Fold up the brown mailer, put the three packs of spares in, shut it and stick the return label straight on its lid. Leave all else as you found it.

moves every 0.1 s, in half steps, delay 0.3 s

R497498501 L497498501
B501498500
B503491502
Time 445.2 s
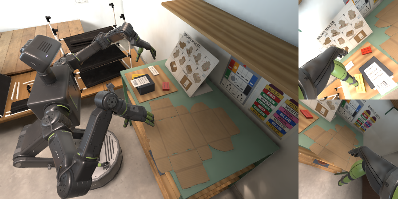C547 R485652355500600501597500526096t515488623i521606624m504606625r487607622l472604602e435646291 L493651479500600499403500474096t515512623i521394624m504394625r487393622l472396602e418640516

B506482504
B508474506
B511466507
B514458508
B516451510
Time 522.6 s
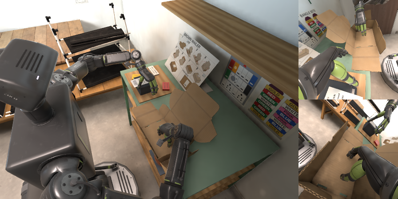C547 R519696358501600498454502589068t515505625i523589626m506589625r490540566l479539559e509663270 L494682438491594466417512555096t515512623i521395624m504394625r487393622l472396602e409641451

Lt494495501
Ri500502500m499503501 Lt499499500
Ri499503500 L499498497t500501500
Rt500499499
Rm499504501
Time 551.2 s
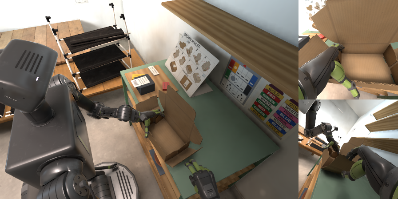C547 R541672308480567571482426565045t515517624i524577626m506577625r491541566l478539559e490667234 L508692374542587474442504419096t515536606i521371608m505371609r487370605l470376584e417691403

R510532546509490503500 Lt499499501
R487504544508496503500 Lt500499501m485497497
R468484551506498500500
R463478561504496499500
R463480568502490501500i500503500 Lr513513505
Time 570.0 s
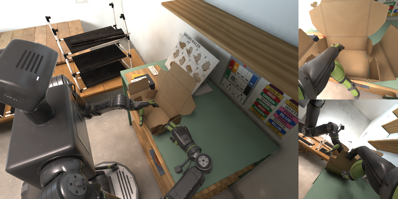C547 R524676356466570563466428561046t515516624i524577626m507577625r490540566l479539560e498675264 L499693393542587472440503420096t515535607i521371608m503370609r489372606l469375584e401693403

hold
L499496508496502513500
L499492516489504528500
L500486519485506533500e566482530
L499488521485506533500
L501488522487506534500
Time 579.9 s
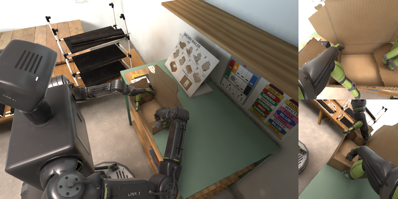C547 R515688379499600502450498587037t515523624i524574625m506577625r490540564l479539557e511658290 L494690416540587470436503423096t516536606i521371608m505371609r486370604l469375584e389679425

hold
R501500496500500500500i500499500 Lr516506502
Ri500499500
Lt495494504m483499498
R500500500 Lr517507502
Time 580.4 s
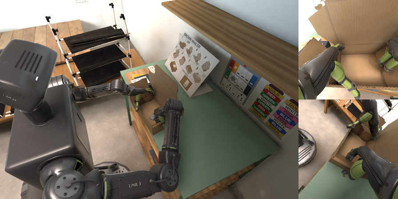C547 R515690380509599485451517586042t515519625i524576626m506576626r490540566l478539559e511654296 L494690416540587470436503423096t516536606i521371608m505371609r486369605l469375584e389679425

R502502501493500496500t500504499i500498499m500498499 L499508504501504498500t494493504
R503508503478500489500t501508499i500496499m500496499r500500499l501500499 L494506506500512500500
R505510504477498488500r500500498l501500498 L490502511499518497500
R504506499 L491500514499522497500m483500498r518508503
R504504493497500497500r500500498l500500498 L492498510499518497500
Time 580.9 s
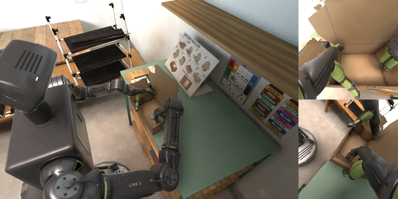C547 R515691379511598481452522585039t515520624i524574625m506575625r490540566l478539559e511653297 L494690416539587470434503425096t516535607i521371608m505370609r486369605l469375584e389679425

R505502491 Lt495497502r519507502
R503502492t500503500i500497500m500496500 Lt496498501m482499498r519507502
R502500494 Lt496499501r520507502
R501500496i499496500 Lt496500500
Rt500503499i499496500m500496499 Lt497501500
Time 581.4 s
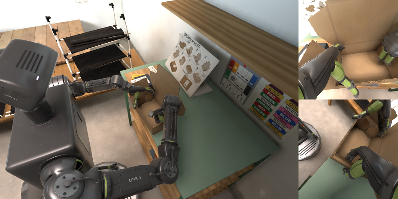C547 R516692379516595473452531582031t516526624i524572625m506573625r490540563l479539557e511651301 L492689418535587464426502433096t514532609i521371608m505371609r486370606l469375584e385673431

Rm500496499 Lt497501499m482500497r521507501
Ri500496499 Lt498501499
Rt499501500m500497500 Lt498501499m482499496
Lt499501499r522507500
Ri500498500
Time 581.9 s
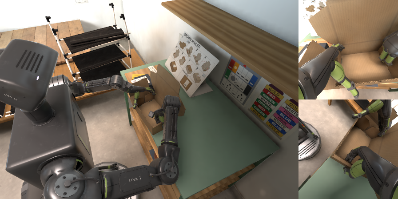C547 R516693379516595473452531582022t516531623i523568625m507569625r490540563l479539557e511651301 L492690418535587464426502433096t513534608i521371608m505371610r486370606l469375584e385673431

Rt500501500i500497500m500498499 Lm481498496
R498500499t500502500m500497499 Lt499500500
R497500501502500501500 Lt500501500r523508501
Rt500503500i499497500
R499498497504500501500t500505499m500497500
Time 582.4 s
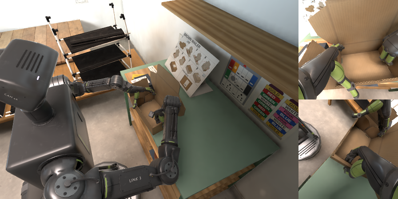C547 R517693379516595473452531582020t515532623i524566625m507567624r490540563l479539557e511651301 L492690418535587464425503434096t513535607i521371608m504371609r486370605l469375584e384673431

R497498497503500503500t501507498i499496499r500501499e503498492 Lt500499500
R499498496505500504500t501508498i500495499m499496499l500501499 Lt499499500
R499496496507500504500t501510498i500495499m499495499
R499496496508500503500t501510497i500495499r500500499 L501498498t501499500m481498496
R499498496507500504500t501512497i499495499m500496499
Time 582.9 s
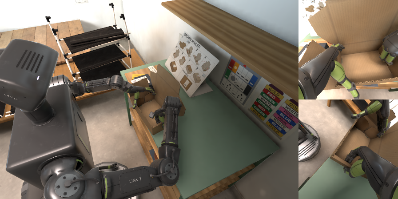C547 R516693379514596475452528583017t515532623i523565625m507565625r490541562l479539557e511651300 L492690418535587464425503434096t514536607i521371608m504371609r486370605l469375584e384673431

R501498496509500505500t501513496i499495499m500495499l500500499 Lt501499501
R502496494511500506500t501515495i499495499m500495498r500500499
R502494494513502506500t501517494i500494498m500495498
R502496494512502508500t502518494i500494498m500495498r500500499 Lt501498501m480497496
R500496494514500509500t502519493l501500499
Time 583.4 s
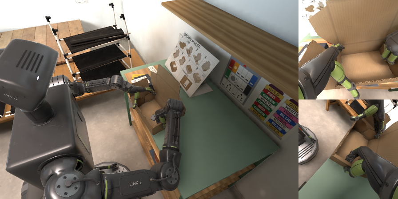C547 R517692379510598483450520585011t515534623i523561625m506561624r490542561l478540555e512653296 L492690418535587464425502434096t515536607i521371608m504371609r486370605l469375584e384673431

R500496494516500509500t502520492i499494498m500494498
R500496494516502509500t502521492i499492498m500493498r500499500
Rt502522491r500499500
Rt502524491i498491498m499492497l500500499
Rt502526489i498490497m499491496r500500499 Lt499498502
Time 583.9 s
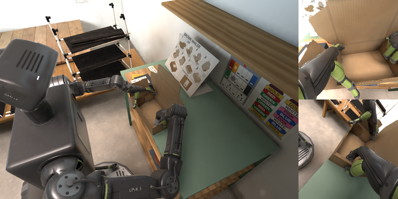C547 R517692378503600495450505586009t515535624i524559624m506559624r490543559l479540554e511657290 L492690418534587464425502434096t516536607i521371608m504371610r486370605l469375584e384673431

Rt503527489l500501499
Rt503527488i499490496m500490496 Lm480497495
Rt503528487i498490496 Lt499499501r523509502
Rt503528486
R499498496t504531485i498490496m499491496r500499499l500500499
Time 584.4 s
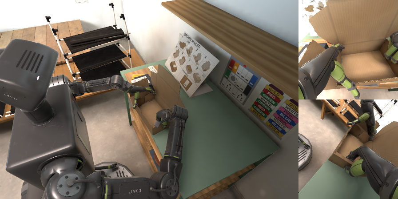C547 R517692378503600496450504587006t515537624i523557625m506557624r490543558l479541553e511657290 L492690418534587464425502434096t515535607i521371608m504371610r486370605l469375584e384673431

Rt504532484i499489496
Rt504532484m499490495
Rt504533483i498488495m499489494
Rt504534482i497487495m499488494
R499502496503500503500t503527487i498490496m499491496r500500499l500501499 Lm480497494
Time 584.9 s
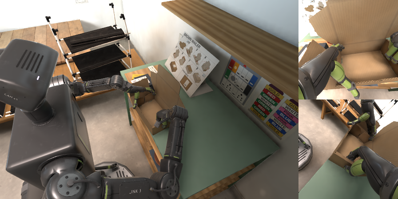C547 R517692378503600496450504586004t515538623i524556624m506556624r490543557l478541552e511657290 L492690418534587464425502434096t515535607i521371608m504371610r486370605l469375584e384673431

R503510492507500504500t502522491i499493498m500494498
R503518492t502518493i499495498m500496498
R501524492t501515494i499497499m500497499
R498526493499500502500t501513495i499497499m500498499 Lr523510502
R497528495t501511497i499496499m500496499
R497530495t501510497m500497499
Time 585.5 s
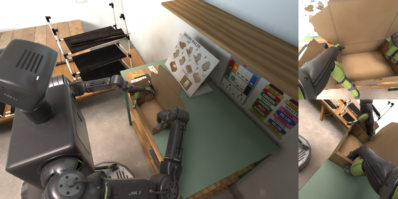C547 R517693378501600500450500586004t515537623i523557625m506557624r490544556l478542551e511659288 L492690418534587464425502434096t515536607i521371608m504371609r486370605l469375584e385673431

Rt501510497i500497499
Rt501510497
Rm500499499 Lm479496494
hold
R500524487t500505499i500499500r500500501 Lt499499500
R504522480t500501500i499500500m500500501 Lr523511502
R505522478t500498500i500502500m500502500 Lm479495494
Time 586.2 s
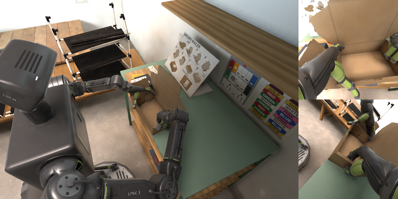C547 R517693378502600501449500586005t515535624i524556624m506556624r490543554l478542551e510659289 L492690418534587464425502434096t515536607i521371608m504371609r486370605l469375584e385673431

Rt500496500i500504500m500504500
R503524484t500492500i500508500m500508500r500498502l500499501
R503524486t500494500i500509500m500508501r500498504l501498504 Lt498498502
R502522488i500506500r500498507l500499503
Ri500502501r500497512l501498505
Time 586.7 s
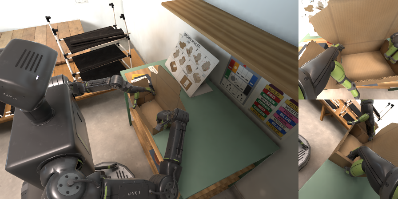C547 R517693378502600501449500586012t515532624i524559625m506559624r490544555l478542551e511659288 L492690418534587464425502434096t516536606i521371608m504371609r486370605l469375584e385673431

R502524488r500497513l500500503 Lr523511503
Rr499498511l500500503 Lt498498501m478495493
R501528490496502505500r499499510l500500502
R501528492r499500511
Rr500500511l501500501
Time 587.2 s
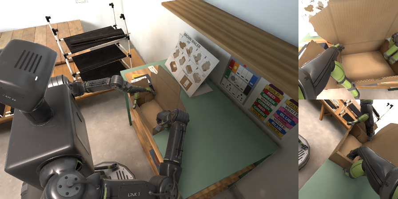C547 R518693377502600502449499586024t515527624i524566626m506566625r490540561l478540556e511659287 L492690418534587464425502434096t515535607i521371608m504371609r485370605l469375584e385673431

R497524497t500505500i500494499m500496500r500502506l501499502
R490512505492502504500r500502503 Lt499499501
R489506507i500494500m500496500 Lr523512503
R493502502t500504500i500496500m500496500
R499498496497500503500t500504500i500496500m500496500r500501502 Lm478494493
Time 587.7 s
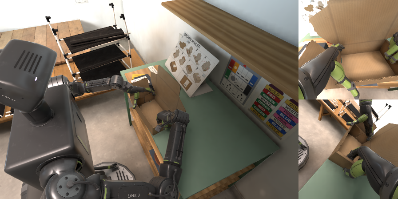C547 R517692377502600502451499587017t515530624i524562625m506563625r490539564l478539559e510659287 L492690418534587464425502434096t515535607i521371608m504371609r485370605l469375584e385673431

R501498492t500504500i500495500m500495500 Lt500498501
R501500492t500499500i500496500m500495500
R500500494i500501500m500495500
R501500490t500504499i499497499m500499499 L499496496
R503502484t501513497i499494498m499496498r500500499l501501498 L504496489501500498500
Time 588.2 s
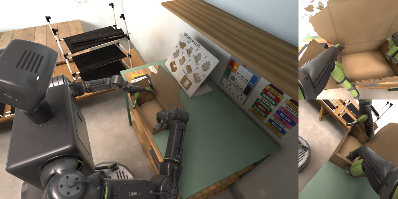C547 R517692378500600501451500587008t515534625i524557626m506557625r490540565l478539560e511659288 L492690418534587464425502434096t515536607i521371608m504371610r486370605l469375584e384673431

R507502473500502500500t502519494i498490497m499493496r500500497l501500497 L507496479
R509502461500504500500t502519493i498489496m499491495l501500497 L511496468501500498500t500499501
R510502451499506502500t502518493i498488495m500490495r500500497l501500497 L514496456501502498500
R511500441r500500497 L519496449499504497500
R513502435498504499500l500500498 L521496444499504497500t501499501r522513503
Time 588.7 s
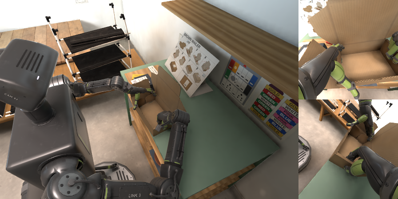C547 R518692373500600501452500588004t515537624i524556626m506557625r490540563l479539557e511660283 L493690414534587464424503435096t515535607i521371608m504371609r486370605l469375584e387675429

R514502431498506499500r500500497l500500498 L522496440501504498500m478494492
R515500429500506500500 L523496438501504498500
R515502429500506500500r500501497l500501498 L523496436499504497500m478494492
R514502433 L522494440499504497500
R512500439497504501500 L520494446
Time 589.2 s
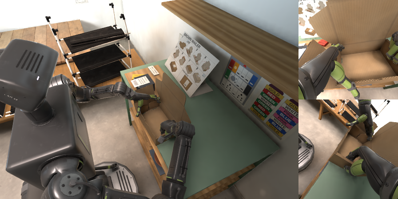C547 R521692359500600500456500590004t515537624i525556625m507556625r490540559l479539554e511660272 L499690401532587463421503439096t515535607i521371608m504371610r486370605l469375584e395680425

R511500447497504501500r500501499l500501498e494490454 L517496455498502499500r522512504
R509502454500504500500e494490460 L514498463498502499500
R507502466 L509498472
R503500478m499491496r500501499l500501499 L506496483501500498500
R500500487 L503496492m478493491
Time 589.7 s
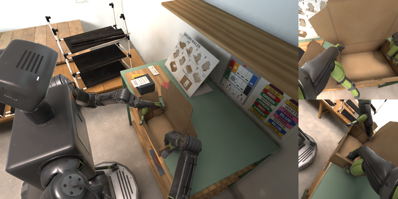C547 R525692343500600500460500592004t515537624i525556625m507556625r490541557l478541552e509660257 L504690386531587461419502442096t515535607i521371608m504372610r486370605l469375584e406685417

hold
R499502497 Lt499500500
Lm477492491
hold
Rt501509497i498494498m499496498
Rt500499500i500499500m500499500
Rt500498500i500502500m500502500
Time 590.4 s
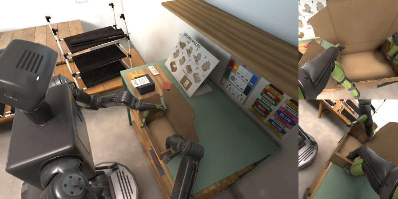C547 R526692340500600501460499592004t515537624i525556625m507557625r490542556l478542550e508659252 L506690383530587461418503443096t515535607i521371608m504371609r486370605l469375584e410687414

Rt500496500i500504500m500504500 Lt500500499m477492491
Rt500492500i501510500m500509500r500499502l500499501 Lr522513503
Ri500510499m500509500r500497504l501498505
Ri499506499m499505500r500498508l500499504 Lt500500501
Ri499501500l501498504 Lt500500501
R501498498498500499500r500500506l501499504 L497498501
R502496494496500499500r499500506l501499504
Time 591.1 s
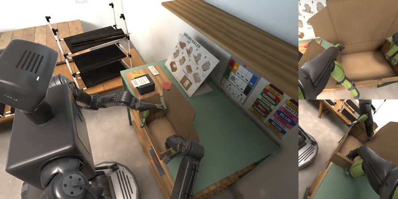C547 R526692339500600500460500592021t515529624i525566626m507565625r490541557l478541552e508659252 L506690383530587461418503442096t515536606i521371608m504371609r485370605l469375584e410687415

R504478495t500497500i500502500m500502500r499500507
R503448497r499501506l500500502 Lm478493491
R500428500t500495500i499504500m500504500 Lr523514504
R496424505r500501503
R495438522t500495500i500505500m500505500 Lr523514505
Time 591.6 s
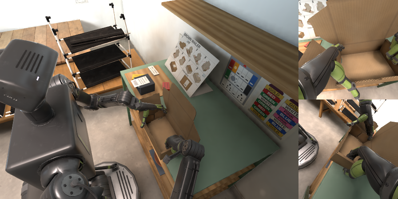C547 R527690338501600499460501592025t515527624i524567626m506567625r490540567l479539559e509658252 L506690383530587461418503442096t515536607i521371608m503370609r485369605l469375584e409687415

R495460547m500504500 Lm482495494
R489482564t500494500i500506500m500506500r500500498 Lm483496494r522515505
R479500571 Lm483497495
R476522559r500500497 Lt499499501m484498496
R479550539t500507500 Lm485499496
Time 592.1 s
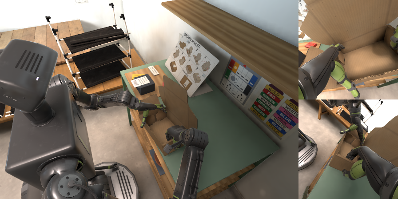C547 R526674343501600499460501592038t515521624i524573625m506573625r490541572l479539560e514652258 L506690383531587461419503442096t515536607i521371608m500367607r485369605l469375584e409687415

R485574520t500515500r500500498 Lm486501497r523515504
R491588509t500517500r500500498 Lt501499500m488507501r522508500
R494586504t501519500r500500498 Lm492509504r513503499
R495574503t501519499 Lm495510505r512491495
R493560502t501519499r500500498 Lm497511506r510486493
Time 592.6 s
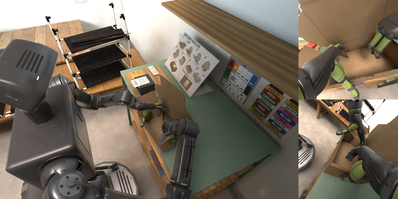C547 R523683355501600498460502592057t514505624i523577625m506577625r490541569l479539560e513656267 L506690384531587462419503441096t514536607i521371608m494360601r494386612l469375584e409687415

R493548502t502520499 Lt500501500m499512508r508482491
R492534504t502518499 L501488492m501513509r507480490
R491524503t502516499 L501474492m502515510r506479488
L501456490m503518511r505477487
Rt502514498 L500438487m505519511r503477486
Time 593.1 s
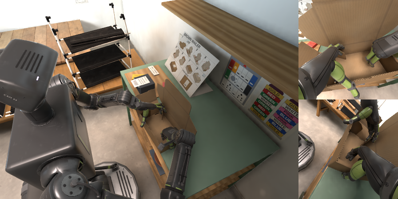C547 R523700355501600499461501592047t514516624i523577625m506577625r490541566l479539560e509663266 L505690384531587461419502441096t515536607i521371608m493362602r497389613l469375584e409686415

L496430488m503513507r499485491e547484509
R496518499498502499500t502511498 L492422485m504506504r493491495
Rt502510498 L494436487m504504503r491493496
Rl501499501 L496466492m503504503r492494497
Rt502509499 Lm503503502r497495496
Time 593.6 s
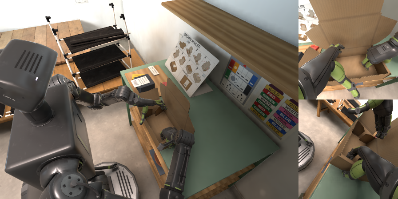C547 R522700356501600499460501592043t515519624i524578625m506577625r490541566l478540559e508663267 L505678381531587461419503442096t515536607i521371608m498367606r498379610l469375584e417685416

Ri500499500 Lr498497498
Rt501509499
Rt501508499m500501501l501499501
L501500503
Ri500500501 L503500505
